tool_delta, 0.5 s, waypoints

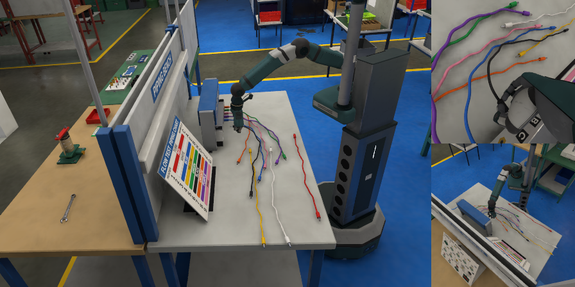R 31 904 1502, -23 79 57, 10 60 -79, 3, tips 18 34 108, 19 58 107, 7 45 63. Base. Camera 964, -5 55 83, 100 9 0

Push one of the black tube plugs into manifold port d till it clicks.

R498501502500500500497t503522485i503483489m500500500 B500500499
